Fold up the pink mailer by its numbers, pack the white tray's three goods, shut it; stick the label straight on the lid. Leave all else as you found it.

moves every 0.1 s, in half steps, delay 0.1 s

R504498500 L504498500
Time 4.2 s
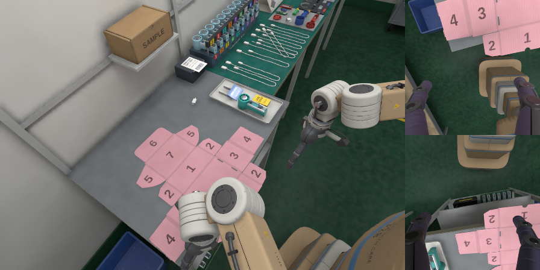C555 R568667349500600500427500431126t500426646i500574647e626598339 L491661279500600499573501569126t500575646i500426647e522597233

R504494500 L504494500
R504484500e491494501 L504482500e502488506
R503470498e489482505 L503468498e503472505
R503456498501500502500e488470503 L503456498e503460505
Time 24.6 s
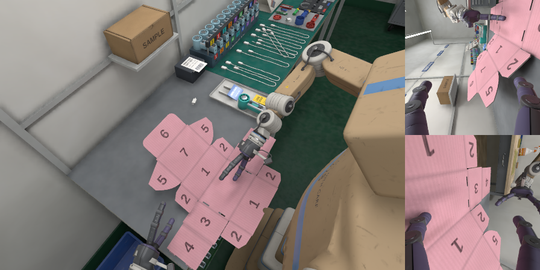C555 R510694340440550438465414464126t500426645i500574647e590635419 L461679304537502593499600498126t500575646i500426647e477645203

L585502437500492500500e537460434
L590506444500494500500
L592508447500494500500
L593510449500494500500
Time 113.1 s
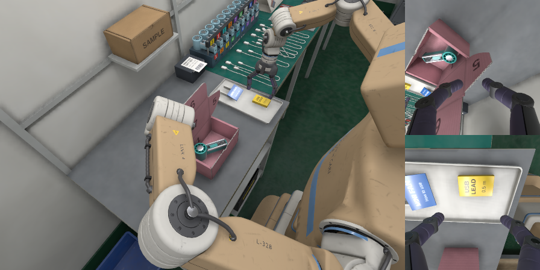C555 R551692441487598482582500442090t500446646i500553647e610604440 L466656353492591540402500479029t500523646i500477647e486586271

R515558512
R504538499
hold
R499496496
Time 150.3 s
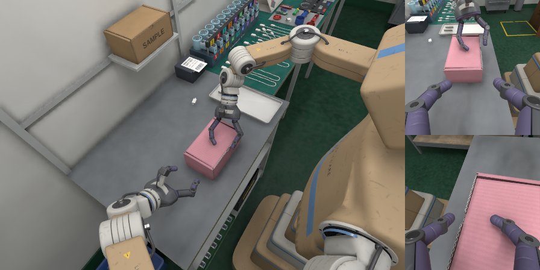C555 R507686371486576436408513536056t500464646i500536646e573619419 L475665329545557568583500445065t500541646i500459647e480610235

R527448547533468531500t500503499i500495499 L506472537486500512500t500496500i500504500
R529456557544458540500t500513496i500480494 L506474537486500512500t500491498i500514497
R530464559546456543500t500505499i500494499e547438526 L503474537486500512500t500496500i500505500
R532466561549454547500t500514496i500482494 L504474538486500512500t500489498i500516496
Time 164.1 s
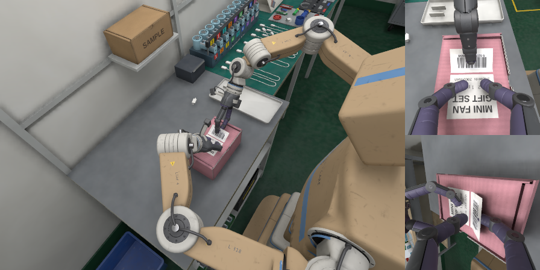C555 R503684386464576446543564563016t500485645i500517647e585620430 L496688375536576555583502444019t500521644i500484644e480636283

R513492520i500500498 Li500490503
R515492522i500499498 Lt500508502i500491503
R519490524 Li500491502
R520488525i500498498 Li500492502
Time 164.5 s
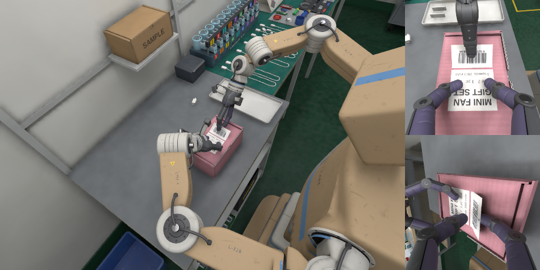C555 R505684389464576446543565563016t500485645i500517647e588620431 L496687375535576555582503443034t500527646i500477646e480636282

R516488520 L498512494497498502500i500492502
Ri500497498 L500512493t500501500i500493502
hold
Ri500497498 Lt500499500
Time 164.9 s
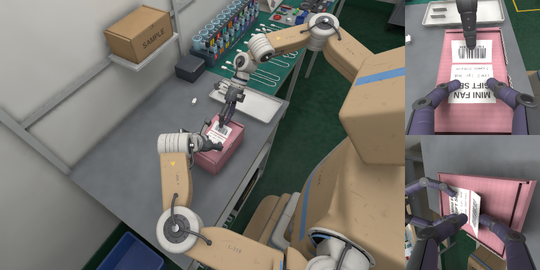C555 R507683391464576446543565563016t500485645i500517647e590619433 L496687375535576555582503444040t500530647i500473646e480636282

Ri500497498
Ri500499500 L498514494t500498500i500495502
L498518494t500498500
Ri500501501 L498520494t500497500
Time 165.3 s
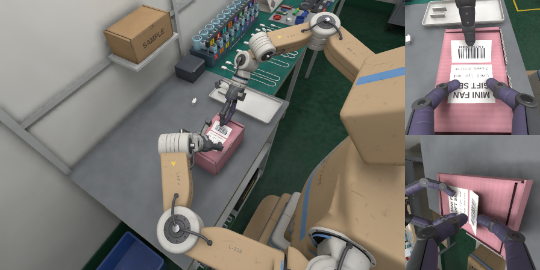C555 R508683392464576447543564563013t500485645i500514645e590619433 L496687375535576555582503444040t500530647i500473646e480636282

R500500500
R502500503 Lt500496499i500496502
R505500504
R506498505 L498522494t500495499
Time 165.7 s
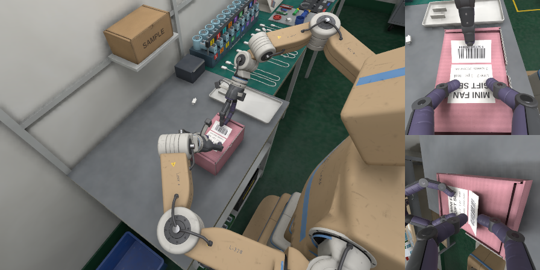C555 R508683393464577447543564563014t500485645i500515646e590619433 L496687375535575556582503444040t500530647i500473646e480636282

R507498507 Li500496502
R508498509 Lt500495499
R510498510 Li500497502
hold
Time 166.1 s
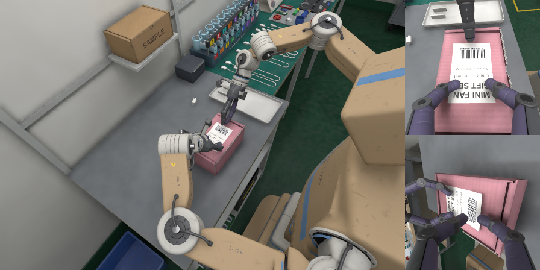C555 R509683395464577447543564563014t500485645i500515646e592619434 L496687375535575556582504443038t500528646i500473646e480637282

Lt500496500
hold
hold
R517484522500502500500 L498512494
R536470543498504501500 L499504496i500497502
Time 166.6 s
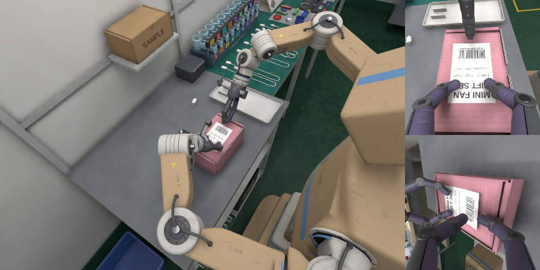C555 R510683395464577447543564563014t500485645i500515646e592619434 L496687375535575556582504443036t500526646i500473647e480637282

R552462552496510505500 L500494500494502499500i500497502
R560462549494516509500 L503486505497506499500t500502500
R564466548491524511500 L514480517t500503500
R565466545489526512500 L525480529t500503500i500501499
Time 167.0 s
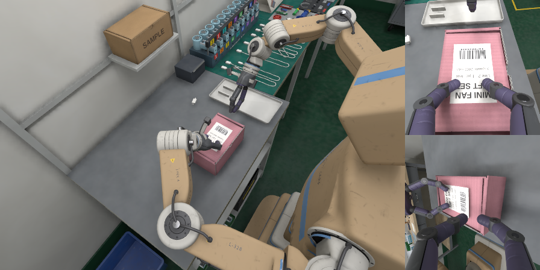C555 R517677404459575447545567560014t500485645i500515646e607618440 L496687375536576554582503442034t500523646i500473648e481635284

R564468544487528513500 L534484540i500503498
R562470542487528513500 L536492543
R564470544487528513500 L530502537
R562468542489528512500 L522508526
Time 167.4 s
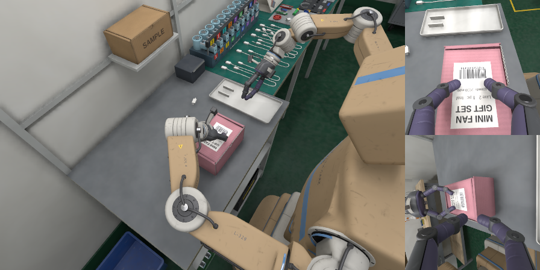C555 R532670416440564453549577542014t500485645i500515646e632623444 L502684384536576553581503441036t500526646i500474647e485632292

R560468542489528512500 L512514511
R556472539489526512500 L507518503
R535482522493516507500 L502518499
R513492505 L499514496500500500500
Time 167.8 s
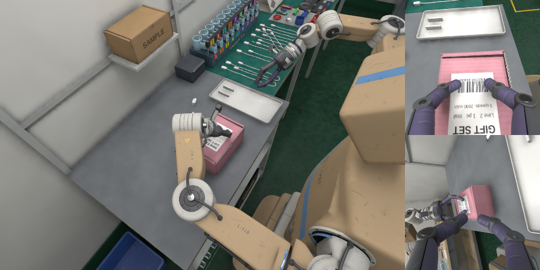C555 R545664426425554462548584525014t500485645i500515646e653630440 L505687388536577553581503441035t500526646i500474647e487634296

L499512496
L499510496i500499501
L499504496
L500496493
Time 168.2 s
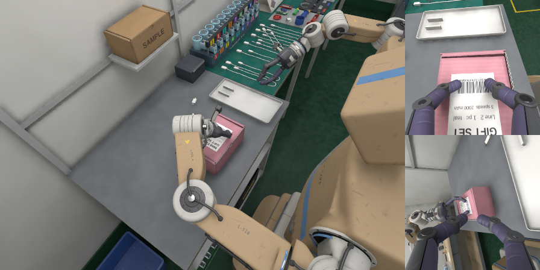C555 R546663427424553463548585523014t500485645i500515646e655631439 L505687389536576554581503441035t500527646i500475646e487635296

L492486481i500498501
L480478467i500498501
L469478451
L461488439i500501500
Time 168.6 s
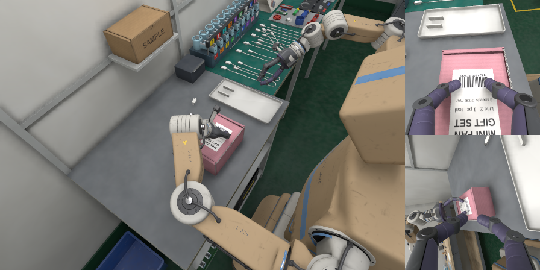C555 R546663427424553463548585523014t500485645i500515646e655631439 L503685386536577553581503441036t500527646i500474647e486634294

L460498438i500501499
L464506447
L480512467
L492516484i500499500
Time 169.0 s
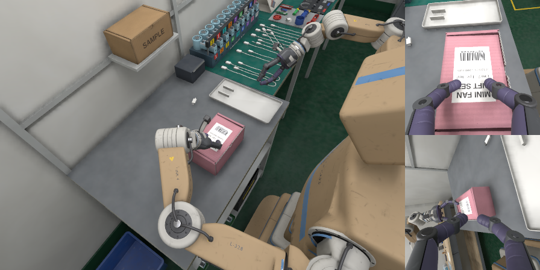C555 R546663427424553463548585523014t500485645i500515646e655631439 L495685374536576553581503441035t500527646i500475646e480635283

L498516494
L501514497
L502512496i500499501
L502510496
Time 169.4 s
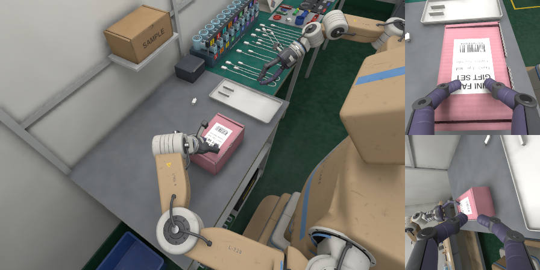C555 R546663427424553463548585523014t500485645i500515646e655631439 L493687373536576554581503441035t500527646i500475646e480636282

R499498498 L502504496
L501494494i500499502
L497474488
L490452478
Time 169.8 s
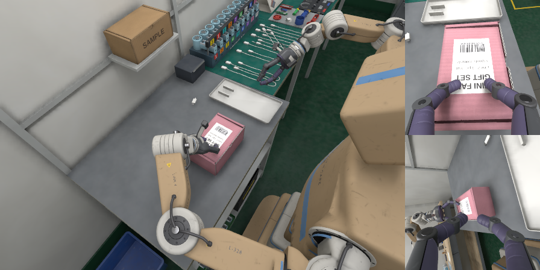C555 R546663427424553463548585523014t500485645i500515646e655631439 L493687372536576553581503441035t500526646i500474646e480636282

L483442461
L476446444i500501499
L471450428e490462442
L468454420e488458433
